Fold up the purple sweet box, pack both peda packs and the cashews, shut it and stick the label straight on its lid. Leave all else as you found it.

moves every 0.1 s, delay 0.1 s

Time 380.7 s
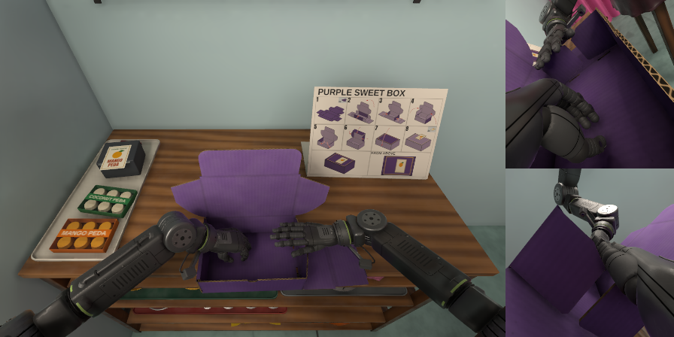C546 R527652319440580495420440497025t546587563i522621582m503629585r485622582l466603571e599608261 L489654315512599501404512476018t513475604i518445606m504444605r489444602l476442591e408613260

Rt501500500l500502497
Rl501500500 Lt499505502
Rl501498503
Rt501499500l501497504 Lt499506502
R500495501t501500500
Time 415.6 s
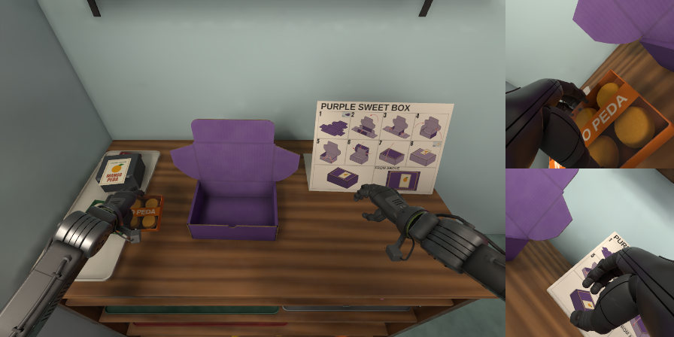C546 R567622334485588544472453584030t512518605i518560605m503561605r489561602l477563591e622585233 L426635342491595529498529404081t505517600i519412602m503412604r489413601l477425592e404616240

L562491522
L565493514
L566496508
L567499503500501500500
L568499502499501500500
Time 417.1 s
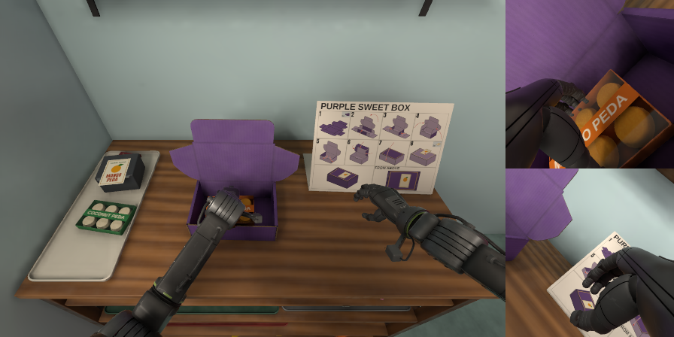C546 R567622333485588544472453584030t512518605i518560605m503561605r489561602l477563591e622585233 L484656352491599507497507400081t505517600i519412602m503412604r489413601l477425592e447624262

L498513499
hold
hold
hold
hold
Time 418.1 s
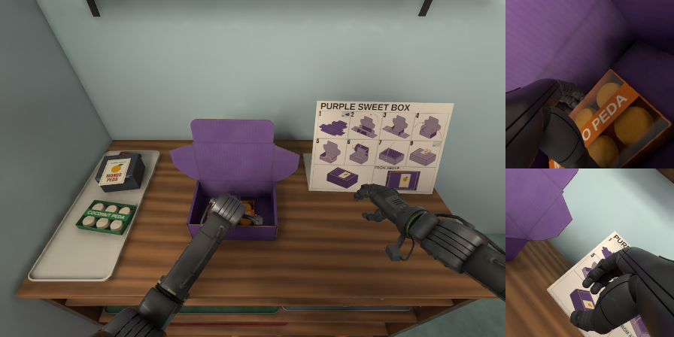C546 R567622334485588544472453584030t512518605i518560605m503561605r489561602l477563591e622585233 L485657352491599505498505400081t505517600i519410602m503410603r489411601l477425592e447623263

L498447494512500499500t499504497i500498500m500498500r500498500l500496499
L492442492515500500500t503504497i500494499m500494498r500493498l499489495
L483447491514500500500t506507496i499489495m500490496r501489495l499480489
L465462490512500500500t507508495i499489494m500488494r501488494l499479486e469503487
L449477489509500500500t508504497i499493495r501492495e457502482
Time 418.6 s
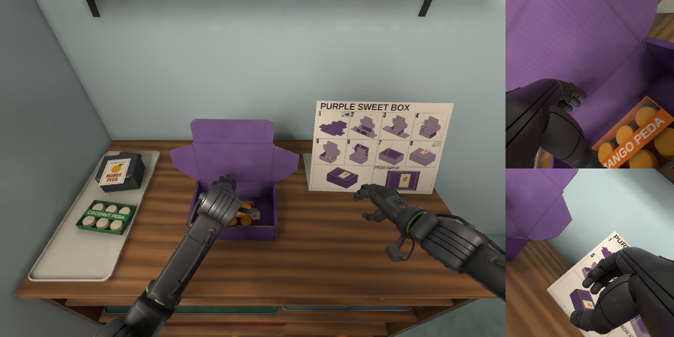C546 R567622334484588544472453584030t512518605i518560605m503561605r489561602l477563591e621585233 L480635350492597523497523403081t509525595i518400598m503401600r489401597l476407582e441625259

L437488490506500500500t503500499i500498498m500496497r500496497
L432494492504501500500t500497501
L432498496502502500500t499497502
L432500499501503500500
L432501501500503500500
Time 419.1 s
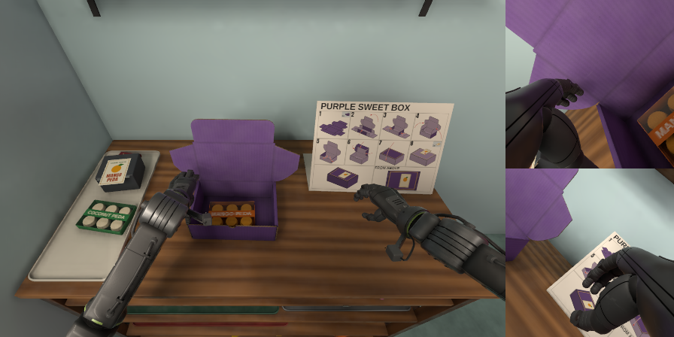C546 R567622334484588544472453584030t512518605i518560605m503561605r489561602l477563591e622585233 L449633348493595529495529404081t512524596i518398596m503397597r489397594l476401577e420623250

L432502501499503500500
L432502502499503500500
L432502501499503500500
L431501502500503500500
L432502501500503500500
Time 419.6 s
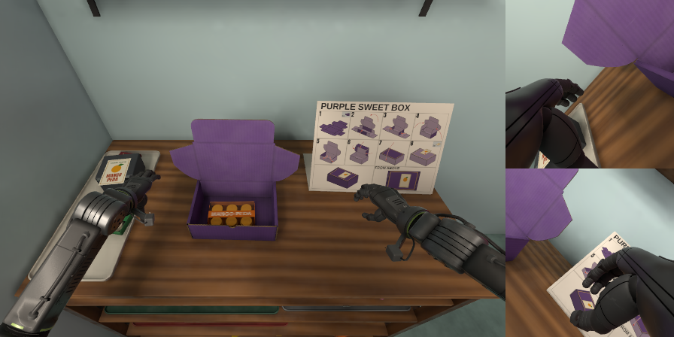C546 R567622334484588544472453584030t512518605i518560605m503561605r489561602l477563591e622585233 L423634349494596528490528404081t512524596i518398596m503397597r489397594l476401577e400613244

L432501502500503500500
L432502501499503501500
L432502501499503501500
L436502501499503500500
L455500501
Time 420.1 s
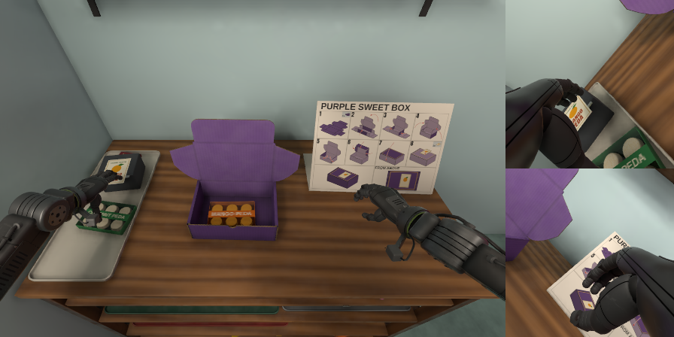C546 R567622334485588544472453584030t512518605i518560605m503561605r489561602l477563591e622585233 L391635350496596527485526405081t512524596i518398596m503397597r489397594l476401577e386598241

L477499500
hold
hold
hold
L502515499495500501500t500498501i500502501m501502501r500502502l500502501
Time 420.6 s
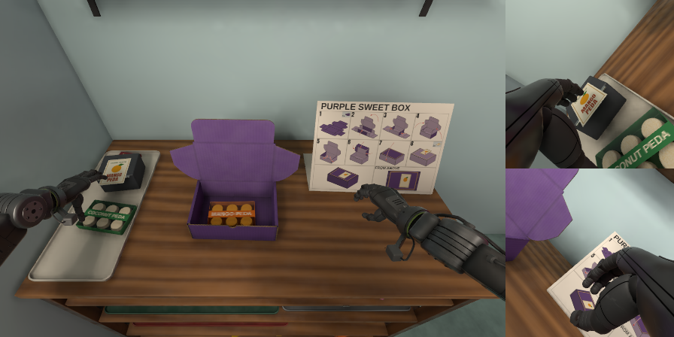C546 R567622334485588544472453584030t512518605i518560605m503561605r489561602l477563591e622585233 L388635350496596527485526405081t512524596i518398596m503397597r489397594l476401577e383595242

L502531499490500502500t500496501m501501500
L502543499486500503500t500498501m500502502
L502545500485500503500t500496502i500502501m500501501
L502539499488500502500t501491504i500505502m500503501
L501531499t500501500i500500501m500501500
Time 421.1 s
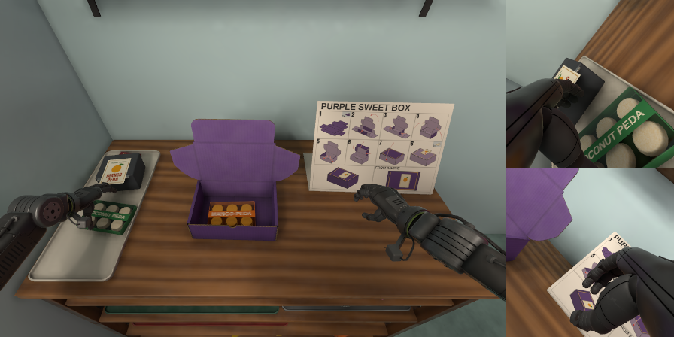C546 R567622334485588544472453584030t512518605i518560605m503561605r489561602l477563591e622585233 L389652349493599510484508402081t512519598i518401598m503400599r489399596l477404580e388599249

L500524499i500499500
L500521499m500499500
L500514499
hold
hold
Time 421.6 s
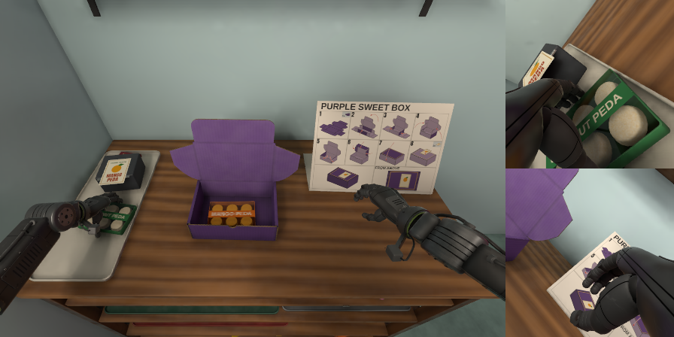C546 R567622334485588544472453584030t512518605i518560605m503561605r489561602l477563591e622585233 L389660349493599508484506402081t512522597i518400598m503400599r489399596l477404580e391602251

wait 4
L499499499
hold
hold
hold
Lt494500500i500505504m500505505r500506504l498503503
Lt488494502i500511505m500511504r500513505l499508506
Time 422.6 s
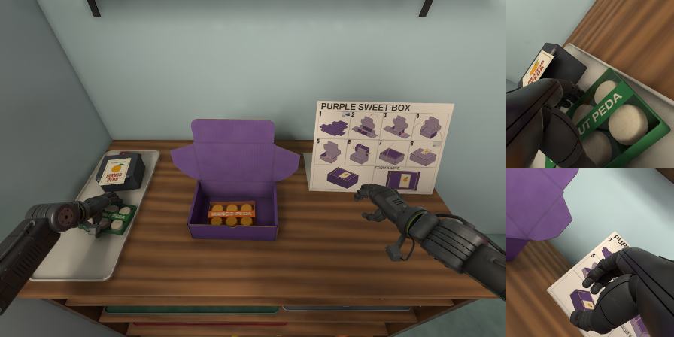C546 R567622334485588544472453584030t512518605i518560605m503561605r489561602l477563591e622585233 L388660349493599508484506402081t511522597i518401598m503400599r489400597l476405580e391602251

Lt490486505i500513505m500513503r499513505l498510507
Lt495485504i501502501m500514502r500513504l499509506
Lt499480505i500505503m500512502r500514503l500508504
Lt498475504i500513503m500513501l501507504
Lt497473504r500513502l502508503
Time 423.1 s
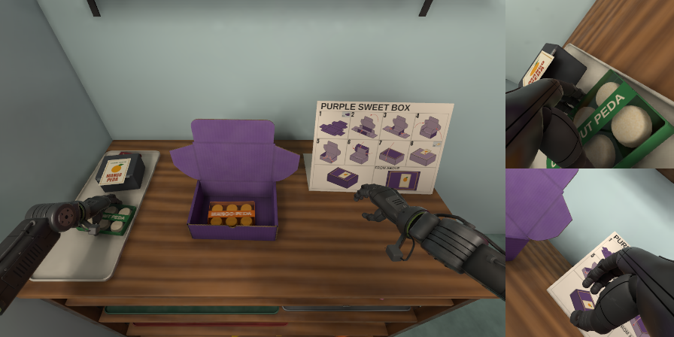C546 R567622334485588544472453584030t512518605i518560605m503561605r489561602l477563591e622585233 L388660349492599508484507402081t503515600i518407602m503411603r489411601l475417589e391602251

L500500499499500500500t498469504m500513500
Li500511503r500513502l501504502
Li500510503l501502501
hold
Lt499470504i500511503
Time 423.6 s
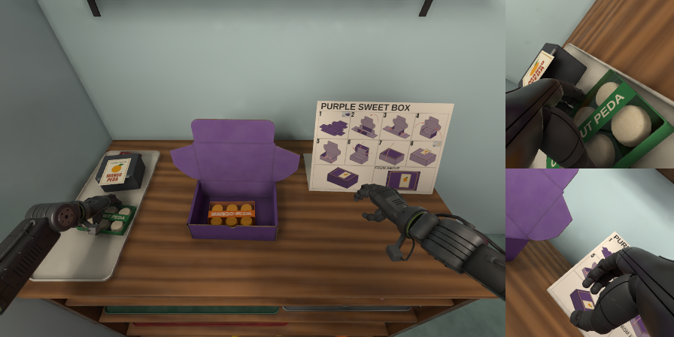C546 R567622334485588544472453584030t512518605i518560605m503561605r489561602l477563591e622585233 L388660349492599508484506401081t502513600i518409602m503410603r489411601l477424592e391602251

hold
L500497499500500500500
L500486498501500500500
L500470498504500499500
L500453497509500499500
L501442495514500498500
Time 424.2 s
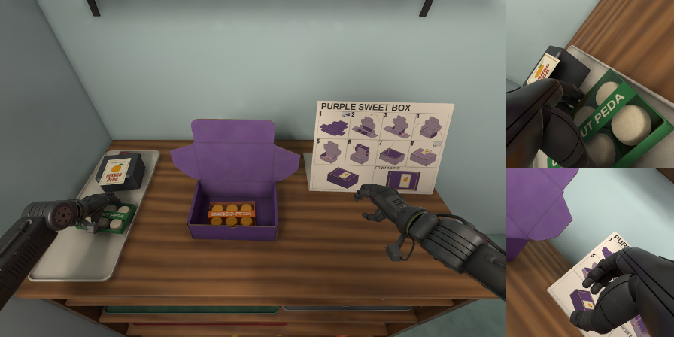C546 R567622333485588544472453584030t512518605i518560605m503561605r489561602l477563591e622585233 L388652349493599512484510402081t503513601i518408602m503410602r489410601l477425592e388599247

L508442495516500497500
L518450496515499497500
L536467498511498498500
L552483499506497499500
L563493499503496500500
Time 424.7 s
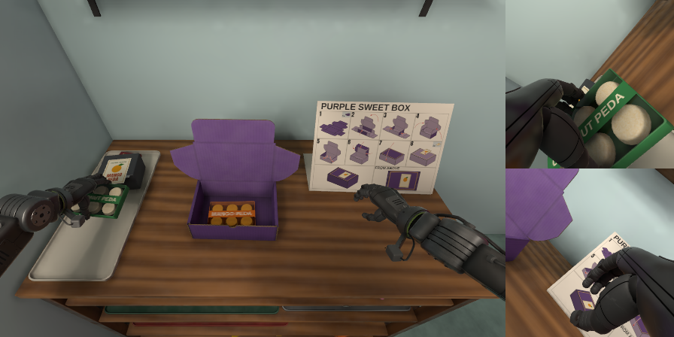C546 R567622334485588544472453584030t512518605i518560605m503561605r489561602l477563591e622585233 L396634349495596529486528405081t503513601i518408602m503409602r489410601l477425592e387600240

L566495499502495500500
L567496499502495500500
L567496499503495499500
L566496499503495499500
L566496499502496499500
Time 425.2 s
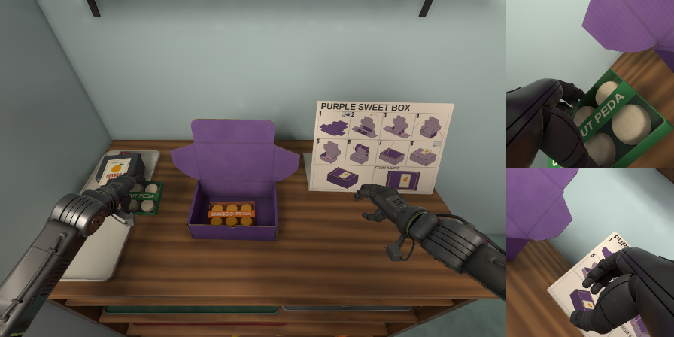C546 R567622334485588544472453584030t512518605i518560605m503561605r489561602l477563591e622585233 L425632349493594532493532405081t503513601i518408602m503409602r489410601l477425592e403615244

L567497500501497500500
L567498501500499500500
L567499501499500500500
L566500501
L566499501
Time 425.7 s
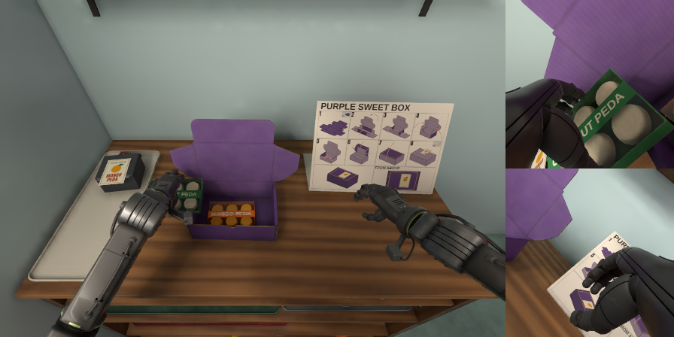C546 R567622334485588544472453584030t512518605i518560605m503561605r489561602l477563591e622585233 L453632349492594532497532405081t503513601i518408602m503409602r489410601l477425592e424624251

L565500502498500500500
L561504502497500500500
L554511503494501500500
L538526504490501500500
L522539504485500500500
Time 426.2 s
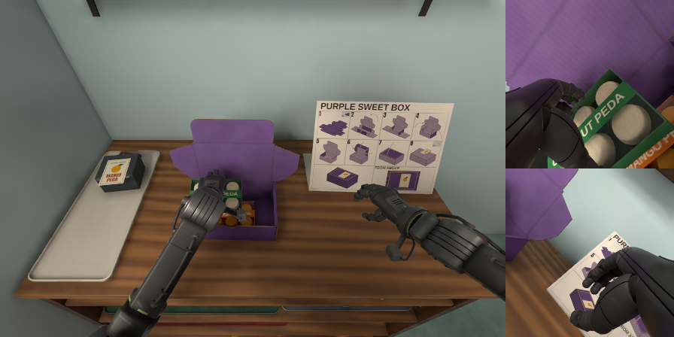C546 R567622334485588544472453584030t512518605i518560605m503561605r489561602l477563591e622585233 L480634351492596527497527404081t503513601i518408602m503409602r489410601l477425592e443625259

L508545503483500500500
L502542502485500500500
L499533501490500500500
L499522499
L499512498
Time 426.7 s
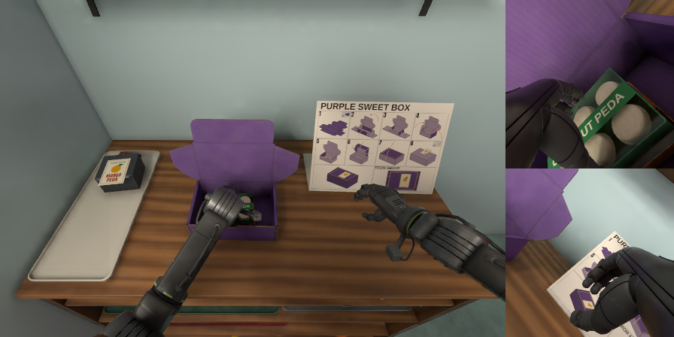C546 R567622333485588544472453584030t512518605i518560605m503561605r489561602l477563591e622585233 L484652352491599507497507400081t503513601i518408602m503409602r489410601l477425592e447624262

hold
hold
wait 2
Lt499485503i500506502m500507501r500507502
L500497499t500499500i500500501m500500501r500500501
L500490499t500501499i500499499m500499499r500499500l500499500
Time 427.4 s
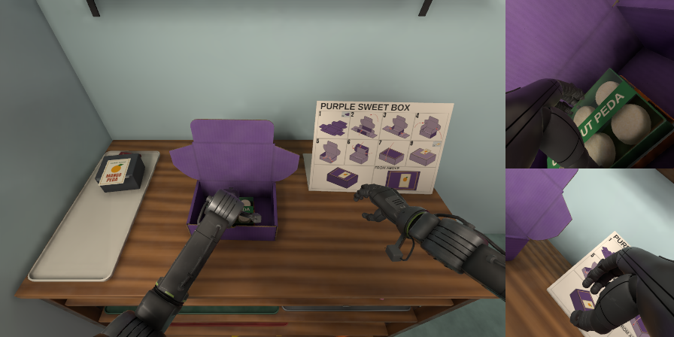C546 R567622334484588544472453584030t512518605i518560605m503561605r489561602l477563591e622585233 L484654351491599506497506400081t503513601i518406601m503408602r489409601l477425592e447624262

L500480498502500499500t500502499i500500499m500499499r500499500l500498499
L499462496508500499500t498502498i500500499m500499498r500499500l500497499e494500499
L496449493514500500500t500504498i500496497m500495497r500495498l500494498e489502494
L482451492516500500500t508508497i500493496m500492496r501493495l499490496
L465462493513500500500t510506498i500495497m500494498l499486493
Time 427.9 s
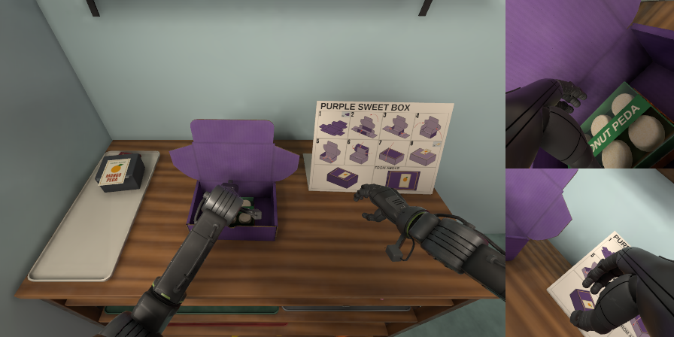C546 R567622333484588544472453584030t512518605i518560605m503561605r489561602l477563591e622585233 L483641350492598516497516401081t503518598i518404599m503405600r489405600l477421590e444624260

L448476494509500500500t509503499i500498499r501495496l500485490
L438485495506500500500
L433489495504500500500l500493495
L433490496504500500500t504500499
L433490495504500500500t499500499
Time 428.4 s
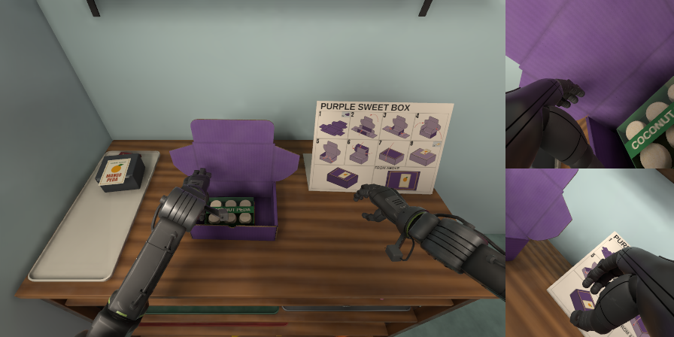C546 R567622334484588544472453584030t512518605i518560605m503561605r489561602l477563591e622585233 L460631349492596528497528404081t513522598i518400597m503400598r490399595l477406582e426624253

L434489496504500500500l499497497
L440486504503499500500t498500500e459484492
L448483515501498500500
L462478531498497500500
L474472545496497500500
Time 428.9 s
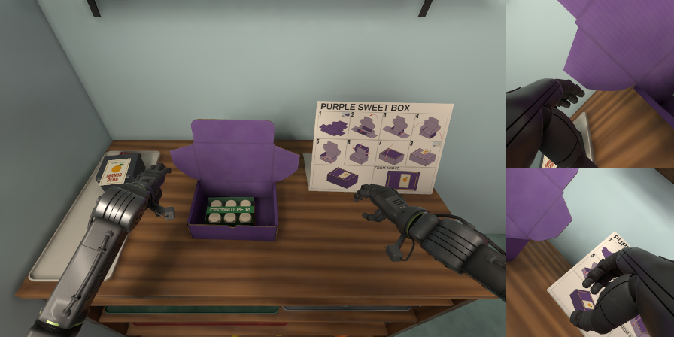C546 R567622334485588544472453584030t512518605i518560605m503561605r489561602l477563591e622585233 L435626352492595532497532405081t513522597i518400597m503400598r490399595l477405580e411618252

L482468554495496500500
L485467557495496500500
L485466557495496500500
L485466556495496500500
L485466556494496500500
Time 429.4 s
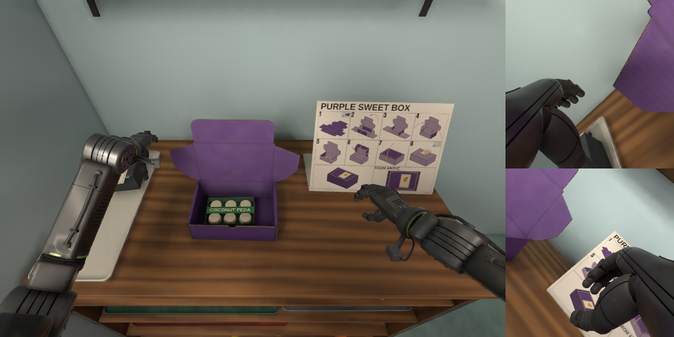C546 R567622333485588544472453584030t512518605i518560605m503561605r489561602l477563591e622585233 L426613375491597523503523403081t513522597i518400597m503400598r490399595l477405580e414605278

L486467557495496500500
L486467558495496500500
L487468554495497500500
L491476537
L496486517499499501500
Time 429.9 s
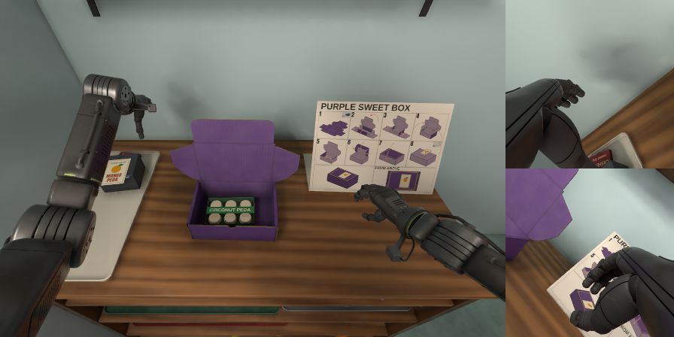C546 R567622333485588544472453584030t512518605i518560605m503561605r489561602l477563591e622585232 L420600399492599513508514401081t513522597i518400597m503400598r490399595l477405580e423580300

hold
hold
hold
hold
hold
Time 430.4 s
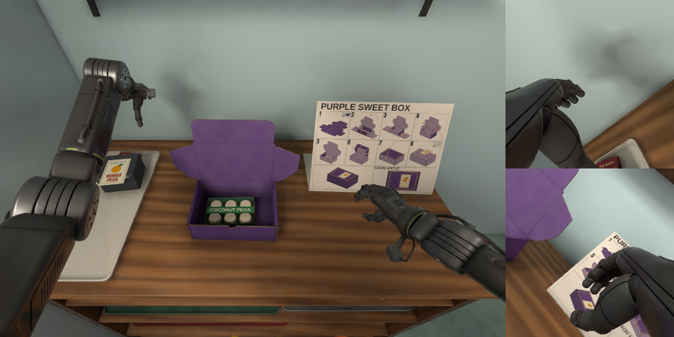C546 R567622333485588544472453584030t512518605i518560605m503561605r489561602l477563591e622585233 L419598402491599513509514401081t513522597i518400597m503400598r490399595l477405580e424578301

L500500499
L500500499
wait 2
B500501500
B502508500
L499500498 B506520500
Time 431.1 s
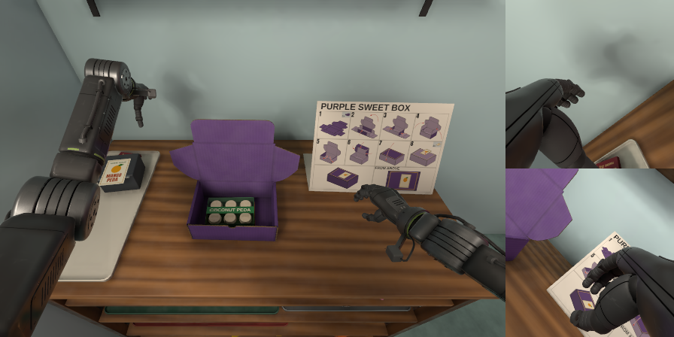C546 R567622333484588544472453584030t512518605i518560605m503561605r489561602l477563591e621585233 L419598402490599513509514401081t513522597i518400597m503400598r490399595l477405580e423578301

B510534500
B513546501
B515554501
B516557500
B516557500
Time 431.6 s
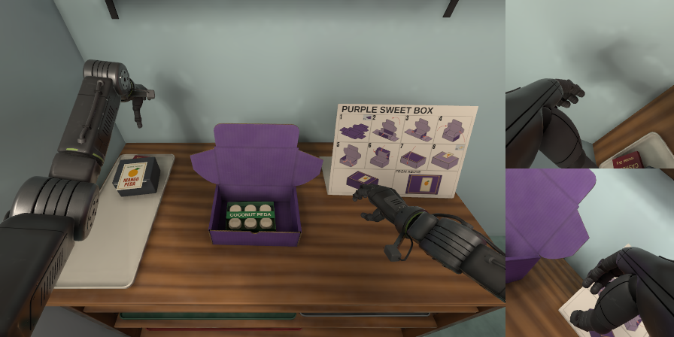C546 R566622333485588544472453584030t512518605i518560605m503561605r489561602l477563591e619585233 L419599402491599513509514401081t513522597i518400597m503400598r490399595l477405580e421578302

B515552500
B512543501
B509532501
B505518500
hold
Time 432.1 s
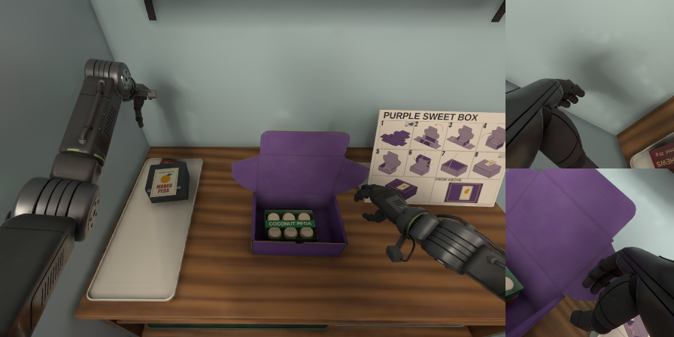C546 R568622333485588544472453584030t512518605i518560605m503561605r489561602l477563591e623585232 L420599401491599513509514401081t513522597i518400597m503400598r490399595l477405580e426578300

hold
hold
hold
hold
hold
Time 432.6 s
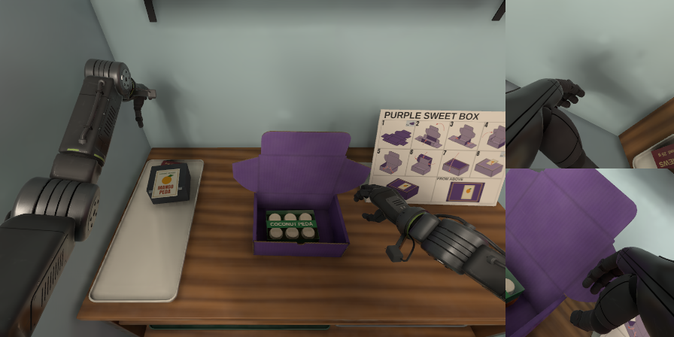C546 R567622333484588544472453584030t512518605i518560605m503561605r489561602l477563591e622585233 L419598402490599513509514401081t513522597i518400597m503400598r490399595l477405580e424578301

hold
hold
hold
R499480500 L504499500499503501500t500494503i500504503m500504503r500504503l500511507
R498461501 L507498502497507502500t500489506i500509506m500510506r500510506l500515510
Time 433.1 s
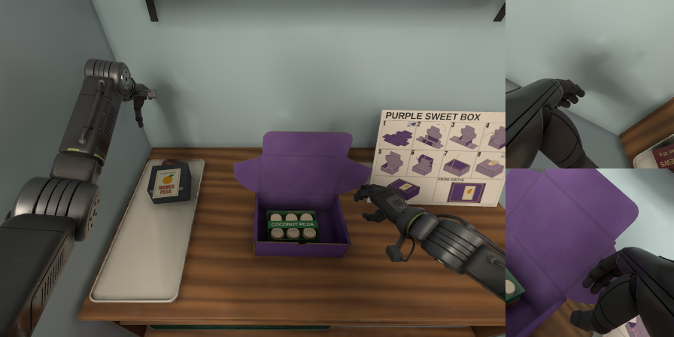C546 R567622333484588544472453584030t512518605i518560605m503561605r489561602l477563591e622584233 L419598402490599513509514401081t513522597i518400597m503400598r490399595l477405580e424578301

R498447501 L510497503496510503500t500489506i500510506m500511506r500511506l500514508
R499444500 L512496503496510503500t500492504i500512505m500511504r500512504l500509504
R499443499 L512495502496510503500t500494502i500512503m500511502r500511502l500502501
R499443498 L513495502496510503500t500491502i500509502m500510501r500511501l500503501
R499443497 L512496502496511503500t500491501i500507501m500512500r500511500l500502501
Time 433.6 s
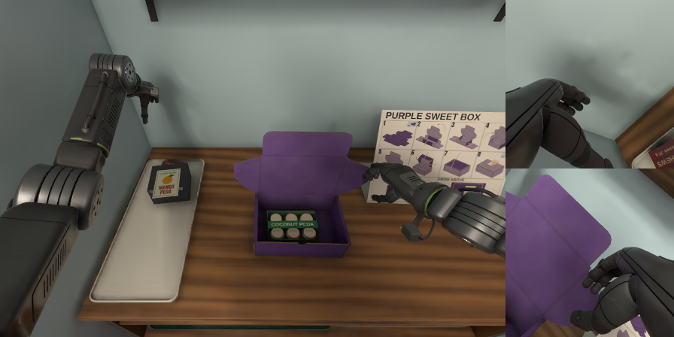C546 R567600334485588544472453584030t512518605i518560605m503561605r489561602l477563591e628566237 L424597403488599508494508400080t513509604i518416605m503416605r490416602l477421590e428571304

R499446497 L511496502497510503500i500506500m500505500r500505500
R499462498 L508497500498507502500t500496500m500505500r500505500
R499480498 L504498499t500496500i500504500
Lt500496500i500503500
Lt500498500i500501500m500500499
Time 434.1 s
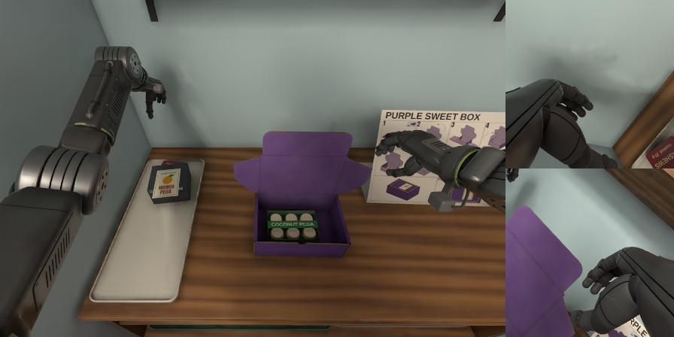C546 R566583334485588544472453584030t512518605i518560605m503561605r489561602l477563591e628562237 L428596404485599506483503401062t513499605i518424605m503425605r490425602l477424591e431566306

Lt500494500i500504500m500502500
Lt500499500i500501500m500501500
Lt500495500i500503500m500502500
R500499498 L499499497t500501500i500499500m500499500
R500498497 L498499496m500499500
Lm500499500
hold
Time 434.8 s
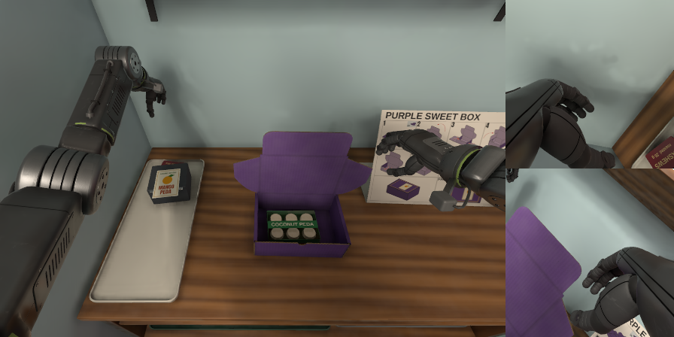C546 R566583334484588544472453584030t512518605i518560605m503561605r489561602l477563591e628563237 L428596404485599506483503401056t513495605i518427605m503426605r490426602l477424591e430567305

L499499498
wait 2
R500500498 L499500498
R500504498e500502501 L499504498e501503501
R500510498e500508501 L499510498e501509501
R499517499e500514502 L499517498e501516501
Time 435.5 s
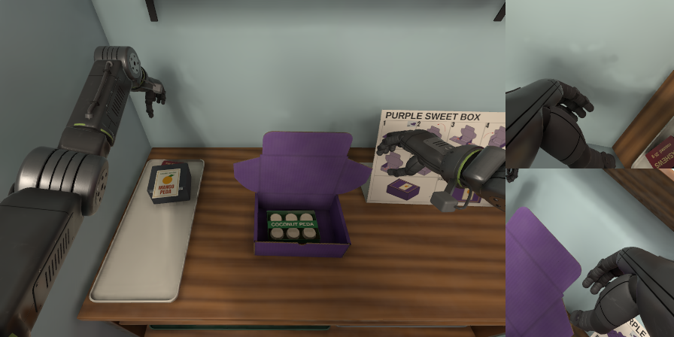C546 R567583333485588544472453584030t512518605i518560605m503561605r489561602l477563591e628563237 L428596404485599506483504401057t513496605i518426605m503426605r490426602l477424591e430568306

R499523499e500520502 L500523498e501521501
R499528499e500524501 L500528498e501525500
R500531498e500526500 L499532498e501527500
R500529498e500525501 L499529498e501527500
R500528498e500525501 L499529498e502527500
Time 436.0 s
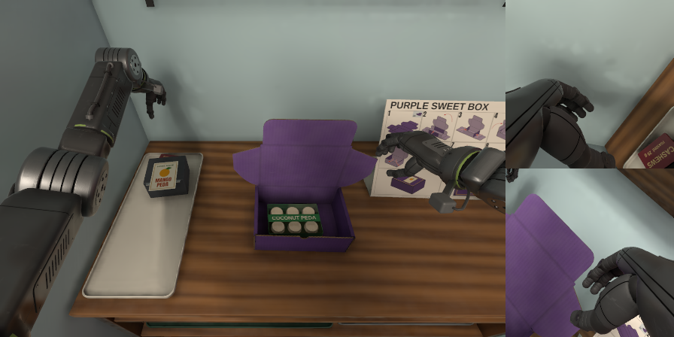C546 R567584333485588544472453584030t512518605i518560605m503561605r489561602l477563591e628563237 L428598404485599506483503401057t513496605i518426605m503426605r490426602l477424591e430568305

R499527498e500525502 L499526498e502526501
R499528498e500526502 L500528498e502527501
R499528499e500526502 L500528498e501526501
R500526499e500525502 L500526498e501525501
R500526499e500525501 L499527498e501525500
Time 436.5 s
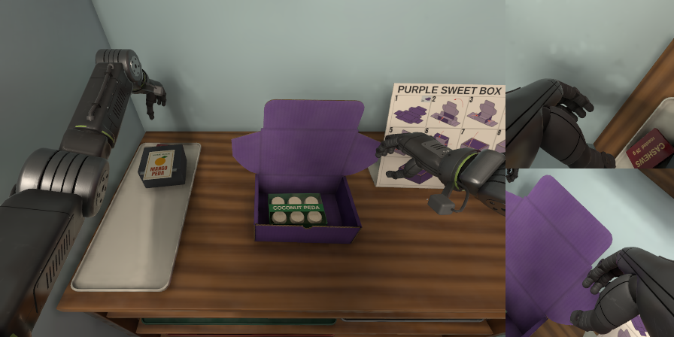C546 R566584333485588544472453584030t512518605i518560605m503561605r489561602l477563591e628564237 L428598404485599506483503401057t513496605i518426605m503426605r490426602l477424591e430569305

R500524498e500523501 L499525498e501524501
R499525498e500523501 L499525498e501524501
R499526498e500524501 L499525498e501525501
R499527499e500525501 L499526498e501526501
R500526499e500525501 L499526498e501526501
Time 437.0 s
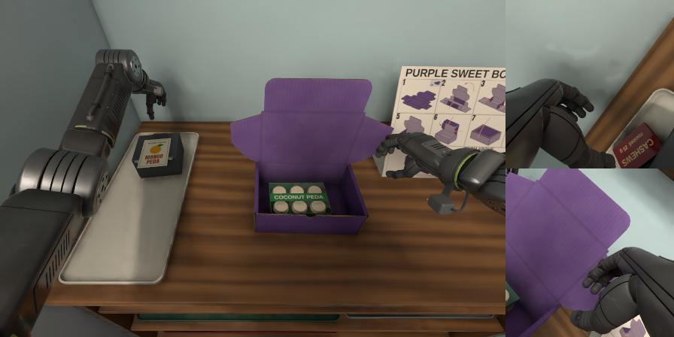C546 R567584333485588544472453584030t512518605i518560605m503561605r489561602l477563591e628564237 L428598404485599506483504401057t513496605i518426605m503426605r490426602l477424591e430569306

R500526499e500525501 L500527498e501526501
R500526498e500525501 L500526498e501525501
R500525498e500524501 L500525498e501524501
R499521498e500522502 L499521498e501522501
R499515499e500518502 L499515498e501517501
